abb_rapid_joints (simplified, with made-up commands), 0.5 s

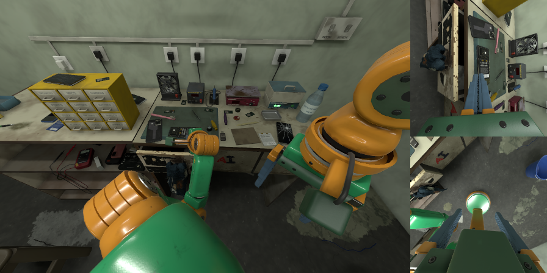R joints 126 5 -86 88 -54 97 -93, 278 20 219, 0 0 -100, 0 -100 0, 80. L joints 13 -9 13 137 -52 -103 -82, 322 369 80, 26 71 -66, 45 51 73, 1. Torso joints 764. Camera 109 57 492, 48 48 -73, 71 -70 0
T_ROB_R: MoveAbsJ [125.6,4.8,-86.0,88.4,-54.5,97.1,-92.9], v10, fine, tool0;
T_ROB_R: g_MoveTo 80.0;
T_ROB_L: MoveAbsJ [13.2,-9.3,13.1,136.5,-51.6,-102.6,-82.0], v10, fine, tool0;
T_ROB_L: g_MoveTo 1.3;
Set_torso [763.9];

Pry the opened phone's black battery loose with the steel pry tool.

T_ROB_L: MoveAbsJ [13.1,-9.7,12.9,137.4,-52.1,-104.0,-83.1], v10, fine, tool0;
T_ROB_L: g_MoveTo 0.0;
